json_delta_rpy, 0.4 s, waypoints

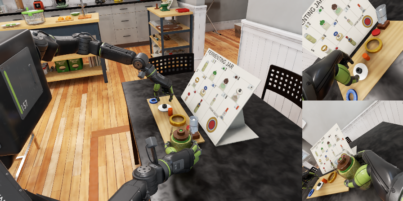R 520 20 90, 17 95 -27, 98 -17 0, 70, tips 15 5 124, 21 90 125, 4 90 125, -12 91 121, -28 87 109. L 520 389 65, 0 0 -100, -97 24 0, 26, tips 15 -18 124, 15 -75 126, 6 -43 74, -10 -41 66, -22 -40 59. Base. Camera 390 -559 610, 6 87 -50, 99 -10 -7

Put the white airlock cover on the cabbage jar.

{"right": {"position": {"x": -0.1, "y": 0.3, "z": 0.0}, "rotation": {"roll": 0.1, "pitch": 0.1, "yaw": 0.0}, "grip": 0.58, "thumb": {"thumb_x": 0.6, "thumb_y": 13.0, "thumb_z": 0.0}, "index": {"index_x": -0.9, "index_y": -5.0, "index_z": 0.6}, "middle": {"middle_x": 0.0, "middle_y": -5.0, "middle_z": -0.2}, "ring": {"ring_x": 0.3, "ring_y": -2.8, "ring_z": 0.1}, "little": {"little_x": 0.0, "little_y": 0.9, "little_z": 0.0}}, "left": {"position": {"x": -1.0, "y": -1.4, "z": -17.7}, "rotation": {"roll": -0.3, "pitch": 0.5, "yaw": 0.0}, "thumb": {"thumb_x": 0.1, "thumb_y": 0.1, "thumb_z": 0.0}, "index": {"index_x": 0.0, "index_y": 0.8, "index_z": 0.0}, "middle": {"middle_x": -0.1, "middle_y": -0.1, "middle_z": -0.4}, "little": {"little_x": 0.2, "little_y": 0.0, "little_z": 0.1}}, "base": {"forward": 0.1, "left": 0.2, "turn_left": 0.0}}
